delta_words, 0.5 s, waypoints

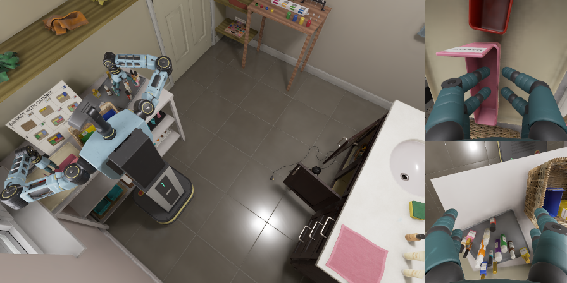R -605 1177 990, 4 100 -5, -74 0 -68, 112, tips 19 -66 131, 19 66 131, -19 66 131, -19 -66 131. L -1048 1359 502, 9 99 -5, -82 10 56, 16, tips 19 16 131, 19 -17 131, -19 -16 131, -19 16 131. Base. Camera 2210, -3 90 44, 100 3 0

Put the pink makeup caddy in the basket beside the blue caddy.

R right 0t500500500i500500500m500500500r500500500 L down 20 tipaway 0 close 15t500493500i500509499m500507500r500493500 B500500500
